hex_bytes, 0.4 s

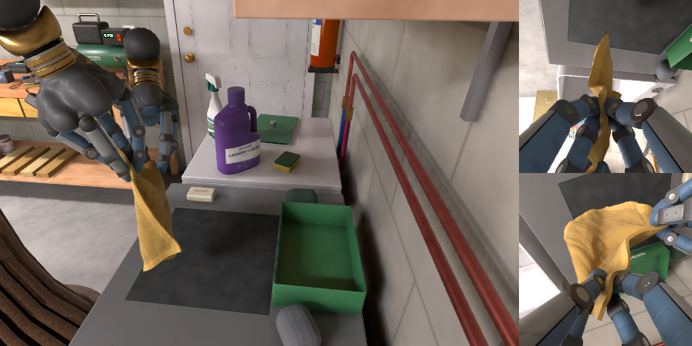R -227 287 497, 34 93 11, 86 -35 36, 0, tips 0 -10 184, 8 6 176, -6 7 178, -13 -10 182. L -225 360 617, 16 75 -64, 64 42 64, 2, tips 0 9 180, 12 -4 181, 2 -12 181, -11 3 182. Base. Camera 610, 0 52 85, 100 0 0

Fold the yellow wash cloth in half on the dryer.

8A57998AA9058919FFFFF8008008008008008008008008008008008008828C46C97429B98E2FFF800800800800800800800800800800800800800800800
